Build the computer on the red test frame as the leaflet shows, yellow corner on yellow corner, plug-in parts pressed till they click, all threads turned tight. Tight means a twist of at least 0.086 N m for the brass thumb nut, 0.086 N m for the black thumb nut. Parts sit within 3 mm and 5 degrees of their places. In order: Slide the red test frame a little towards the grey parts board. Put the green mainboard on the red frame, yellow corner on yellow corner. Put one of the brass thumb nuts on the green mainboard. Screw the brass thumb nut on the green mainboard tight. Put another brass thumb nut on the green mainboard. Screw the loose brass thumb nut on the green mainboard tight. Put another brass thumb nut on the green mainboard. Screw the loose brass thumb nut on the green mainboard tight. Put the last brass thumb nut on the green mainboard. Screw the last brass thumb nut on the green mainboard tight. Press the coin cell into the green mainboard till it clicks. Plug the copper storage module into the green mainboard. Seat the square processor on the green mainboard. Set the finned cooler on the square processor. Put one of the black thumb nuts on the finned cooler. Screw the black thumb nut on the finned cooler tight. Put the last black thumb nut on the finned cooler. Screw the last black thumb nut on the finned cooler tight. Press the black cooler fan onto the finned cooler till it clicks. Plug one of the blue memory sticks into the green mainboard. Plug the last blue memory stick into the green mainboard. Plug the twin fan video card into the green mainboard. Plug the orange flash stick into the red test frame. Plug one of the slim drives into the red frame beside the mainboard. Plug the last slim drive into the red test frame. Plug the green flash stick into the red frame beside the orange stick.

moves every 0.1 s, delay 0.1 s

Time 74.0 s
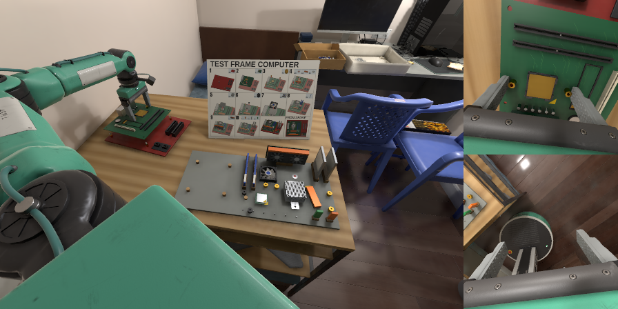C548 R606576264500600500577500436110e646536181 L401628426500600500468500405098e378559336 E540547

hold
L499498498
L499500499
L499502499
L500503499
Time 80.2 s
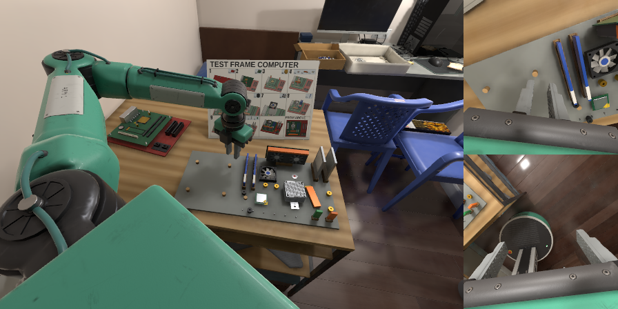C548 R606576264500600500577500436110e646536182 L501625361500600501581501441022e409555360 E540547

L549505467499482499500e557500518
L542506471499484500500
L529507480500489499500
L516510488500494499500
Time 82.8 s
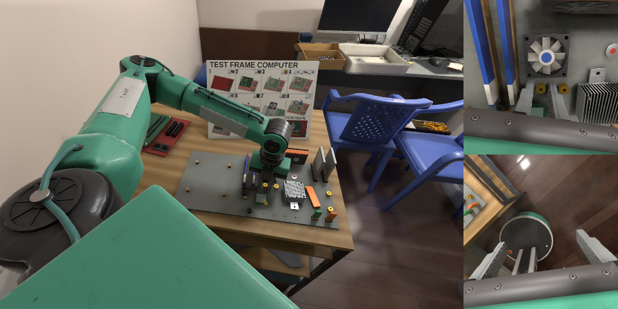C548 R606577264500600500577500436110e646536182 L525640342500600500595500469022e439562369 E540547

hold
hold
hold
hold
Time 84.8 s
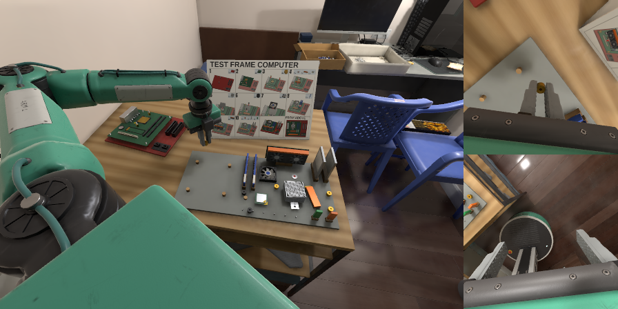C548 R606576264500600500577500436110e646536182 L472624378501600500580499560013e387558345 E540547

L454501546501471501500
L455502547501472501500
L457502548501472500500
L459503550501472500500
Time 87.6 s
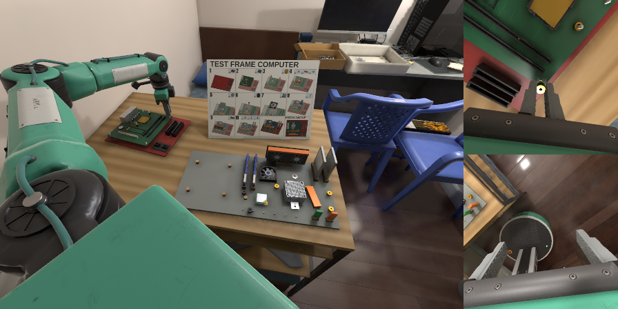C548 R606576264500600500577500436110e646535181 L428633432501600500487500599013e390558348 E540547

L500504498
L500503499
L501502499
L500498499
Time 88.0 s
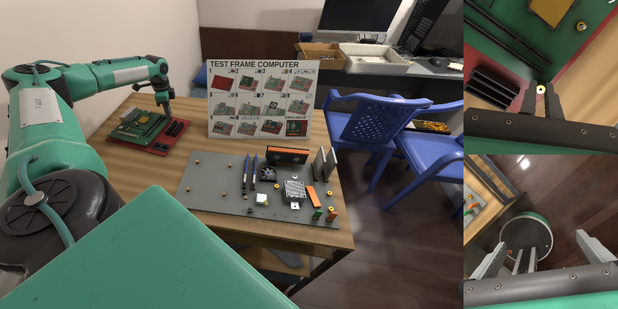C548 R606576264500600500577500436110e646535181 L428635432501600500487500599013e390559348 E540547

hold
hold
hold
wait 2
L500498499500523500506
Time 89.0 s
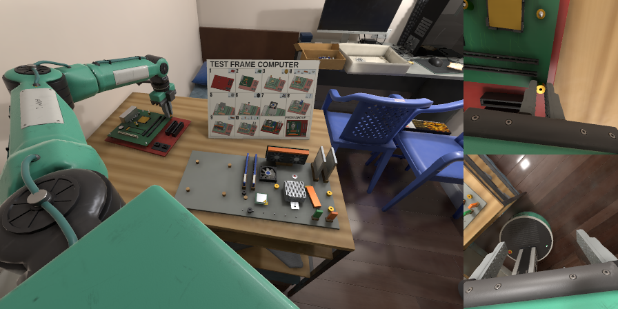C548 R606576264500600500577500436110e646535181 L428635432501600500546499589013e390559348 E540547

L500499498500553500500
L500499498500553500500e501498502
L500499498500553500500
L500499498500553500500
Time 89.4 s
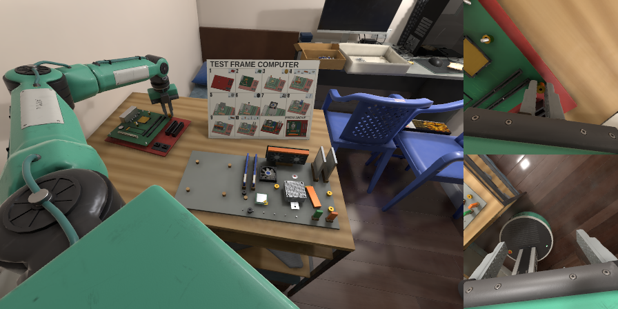C548 R606576264500600500577500436110e646535181 L428635432501600500595499532013e390560348 E540547

L500499498500553500500
L500499498501553500500
L500499498501553500500
L500499498500553500500e502499503
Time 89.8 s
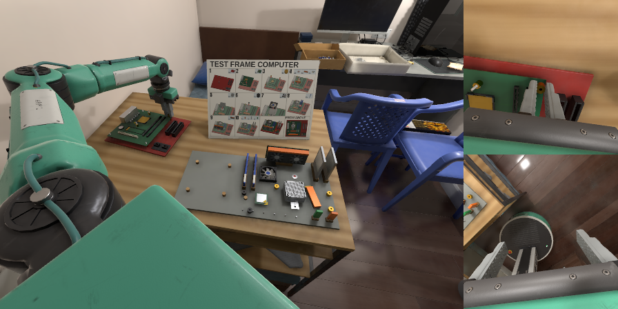C548 R606576264500600500577500436110e646535181 L428635432501600501590499457013e390560348 E540547

L500499498500553501500
L500499498500553501500
L499499498500553500500
L499499498500553500500
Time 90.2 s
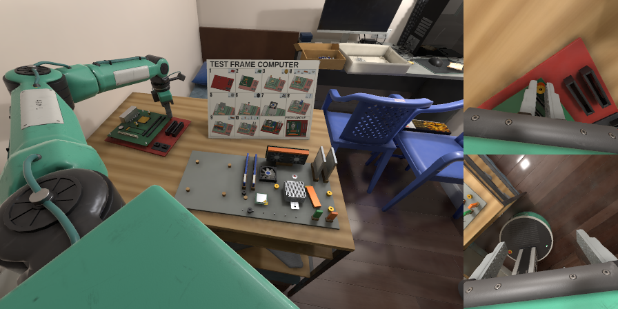C548 R606576264500600500577500436110e646535181 L428635432501600500535500406013e390560348 E540547

L499499498500553500500
L499499499500553500500e502498502
L499499499501553500500
L499499499501553500500
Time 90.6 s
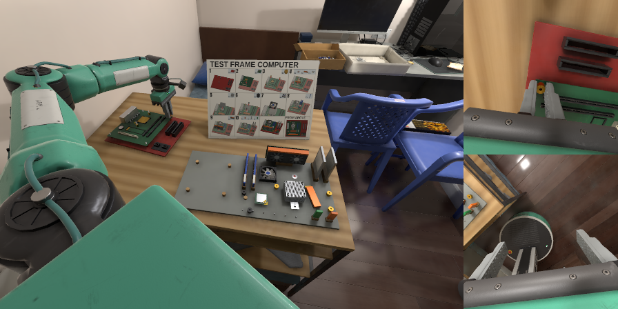C548 R606576264500600500577500436110e646535181 L428636432501600500460500408013e390560348 E540547

L499499499501550500500
L499499499501532501500
hold
L499499499500502500500
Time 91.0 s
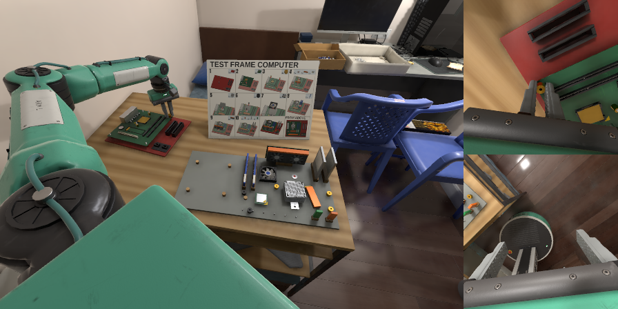C548 R606576264500600500577500436110e646535182 L428636432501600500417501444013e390560348 E540547

hold
hold
L499499499500497500510
L499499499500492500505
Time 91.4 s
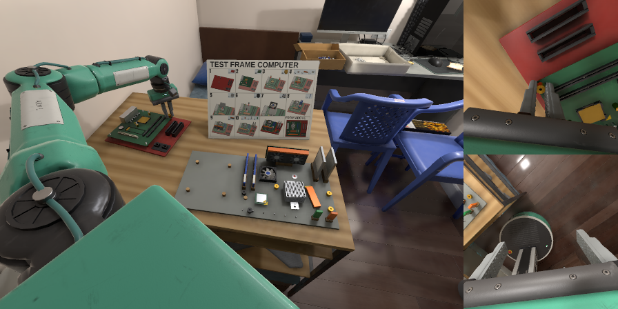C548 R606576264500600500577500436110e646535182 L428636432501600500417501445015e390560348 E540547

L500498499500473500500
L501498499500453501500
L501498499500442501500e502498503
L501498499500440500500
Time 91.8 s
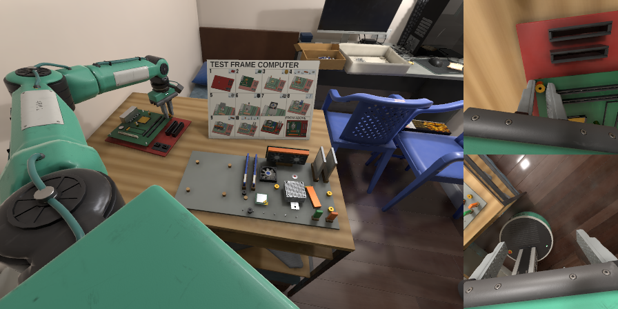C548 R606576264500600500577500436110e646535181 L428636432501600500451500413018e390560348 E540547

L500498499500440500500
L500499498500441500500
L500499499500441500500
L500498499500440500500e502498502
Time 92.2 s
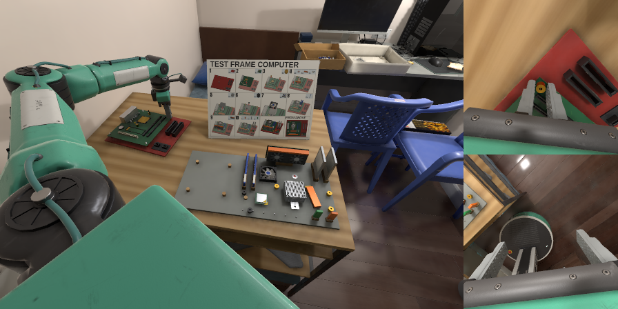C548 R606576264500600500577500436110e646535181 L428636432501600500535500406018e390560348 E540547

L501498499500440500500
L501498499500441500500
L500499498500440500500
L500498499500440500500
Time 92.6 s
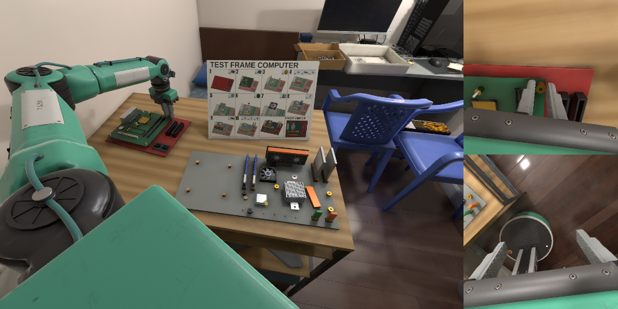C548 R606577264500600500577500436110e646536181 L428636432501600500597499476018e390560348 E540547

Re500501501 L499499498500440500500e502498502
L500499499500440500500
L500497499500440500500
L500498498500440500500
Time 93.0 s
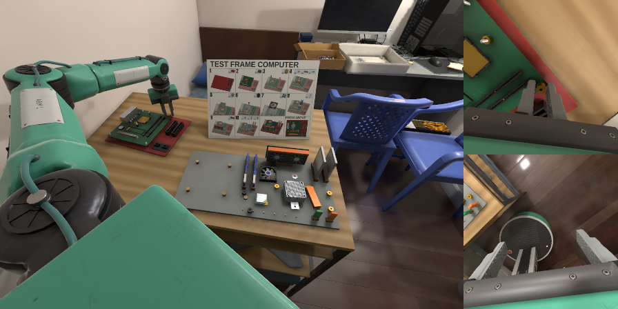C548 R606576264500600500577500436110e646535181 L428635432501600500581499559018e391559349 E540547

L500499498500441500500
L500499499500445500500
L500498499500464500500
L500499499500486500500
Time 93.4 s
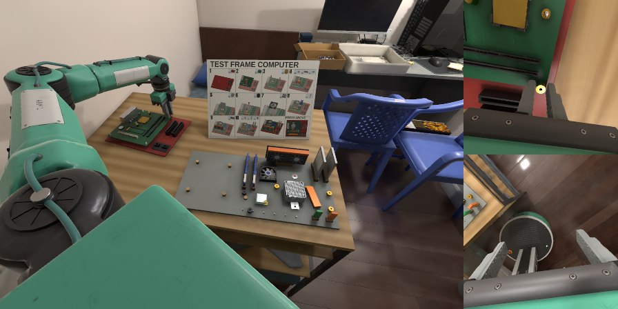C548 R606576264500600500577500436110e646535181 L428636432501600500525500597018e391560349 E540547

hold
hold
L500498498501502500492
L500498498501507500500
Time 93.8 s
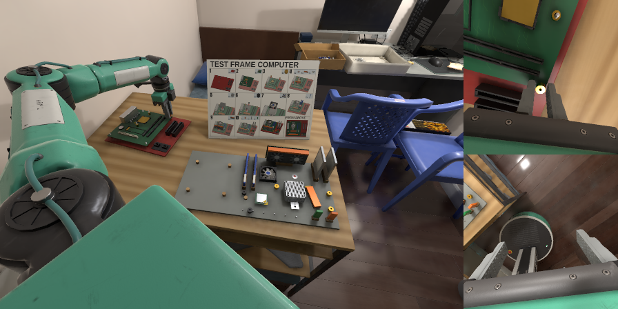C548 R606576264500600500577500436110e646535181 L428636432501600500520500598018e391560349 E540547

L500498499500524500500e502497502
L500498499500542500500
L500498499500552500496
L500498498500554500500
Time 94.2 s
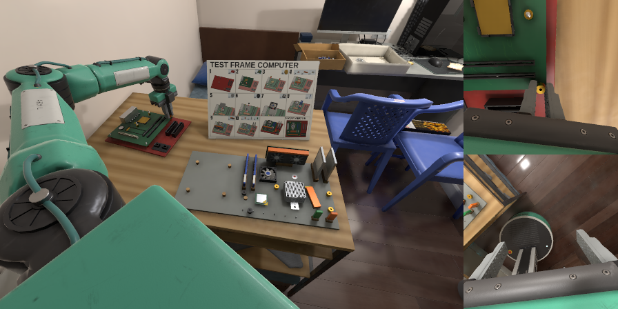C548 R606577264500600500577500436110e646535181 L428636432501600500558499581013e390560349 E540547

L500498498500554500500
L500498498500554500500
L500498498500554500500e502498502
L500498498500554500500
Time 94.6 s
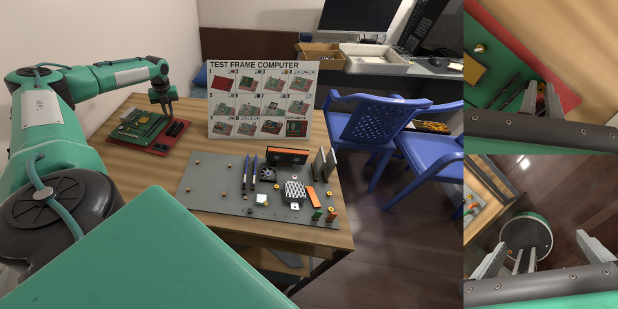C548 R606576264500600500577500436110e646535181 L428636432501600500599499517013e390560348 E540547

L500498498500554500500
L500498498500553500500
L500498498500554500500
L499498498501554500500
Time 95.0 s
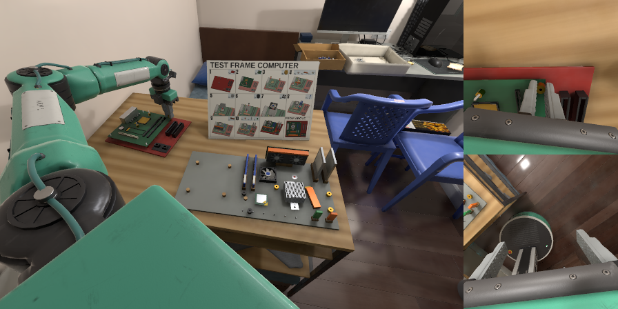C548 R606577264500600500577500436110e646536181 L428637432501600500582499443013e390560348 E540547

L499498498501554500500
Re499500502 L499498498500553500500e502498502
L499498498500553500500
L499498499500554500500
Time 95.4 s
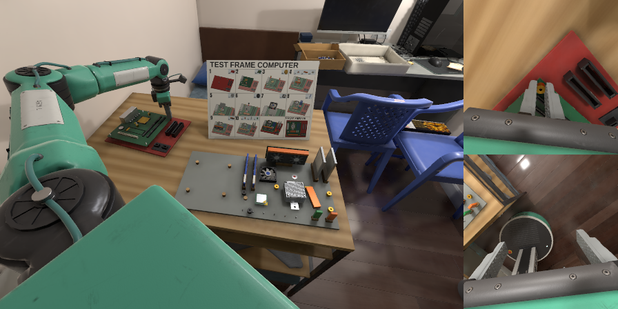C548 R606576264500600500577500436110e646535181 L428636432501600500518500402013e390560348 E540547

L499498499500554501500
L499498499501553501500
L499498499501554500500
L499498499501550500500
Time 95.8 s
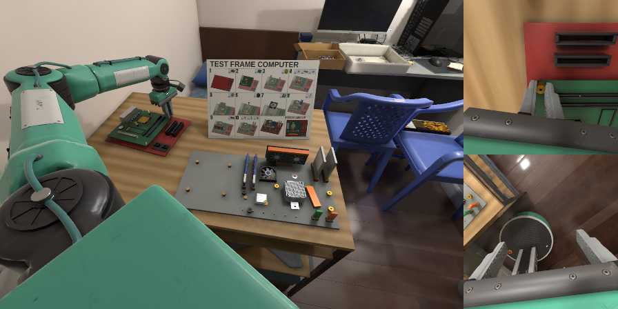C548 R606576264500600500577500436110e646535181 L428636432501600500444501417013e390560348 E540547

L499498499500532500500
L499498499500512500500
hold
hold
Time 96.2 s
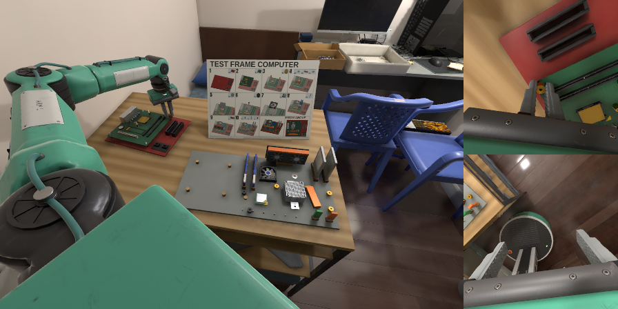C548 R606576264500600500577500436110e646535181 L428636432501600500417501445013e390560348 E540547

L500498499501498500510
Re500500501 L500498499501492500505e502496502
L500498499500473500500
L501497499500453500500
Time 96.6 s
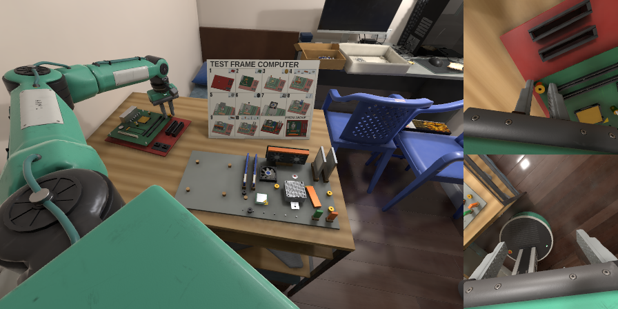C548 R606576264500600500577500436110e646534181 L428636432501600500422501438023e390560348 E540547

L501499499500442500500
L500499499500440500500
L500499499499440500500
L500498499500440500500
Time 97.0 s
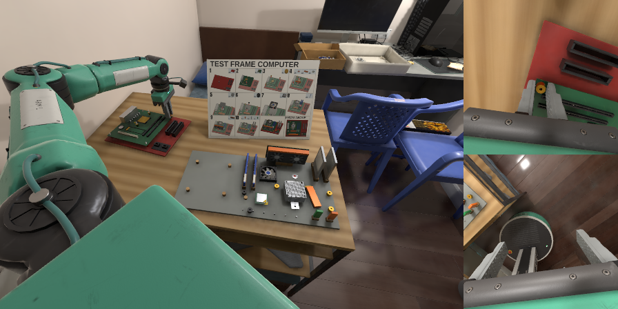C548 R606576264500600500577500436110e646534181 L428636432501600500493500400018e390560348 E540547

L500498498500441500500e502497503
Re501503502 L500498498500441500500
L500498499500440500500
L500499499499440500500
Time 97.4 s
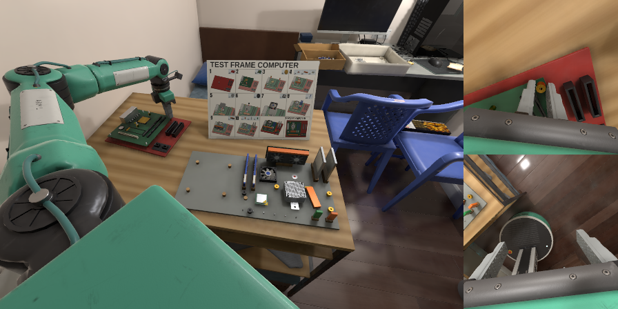C548 R606576264500600500577500436110e646535181 L428636432501600500571500429018e390559348 E540547

L500498499500440500500e502498503
L500499498500441500500
L500498498500441500500
L500499498500440500500
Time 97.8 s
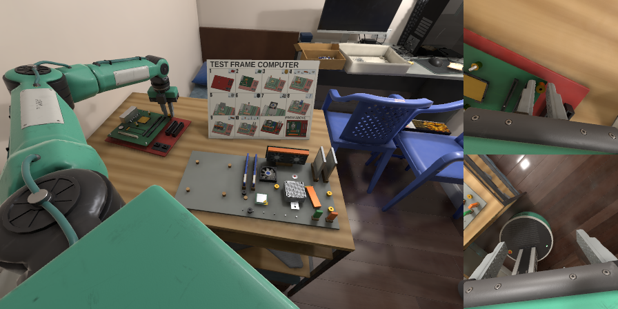C548 R606576264500600500577500436110e646535181 L428636432501600500598499518018e390560348 E540547

L500498499500440500500
L500498499500440500500
L500499499500440500500e502498502
L500499499500444500500
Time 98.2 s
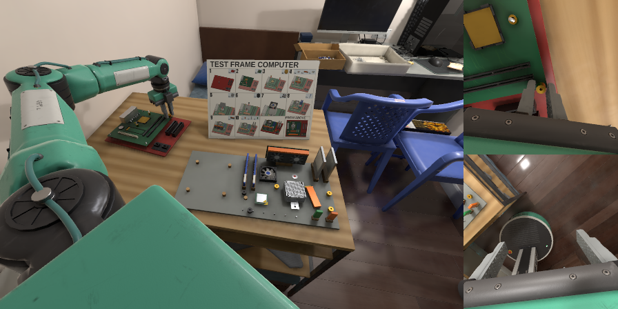C548 R606576264500600500577500436110e646535181 L428636432501600500558500581018e390560348 E540547

L500498499500465500500
L500498498500486500500
hold
hold
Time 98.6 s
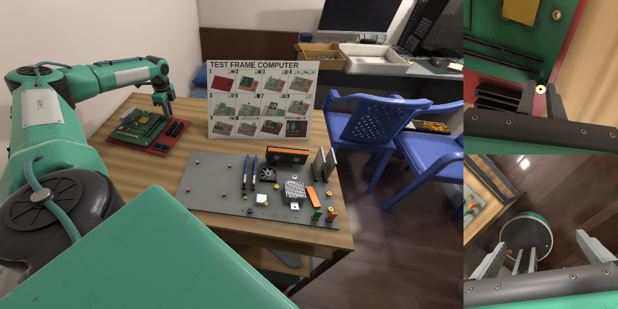C548 R606577264500600500577500436110e646535181 L428636432501600500519500598018e391560349 E540547

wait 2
L500499499501502500492
L500499499501507500500
L500499499500525500500
L500499499500543500500
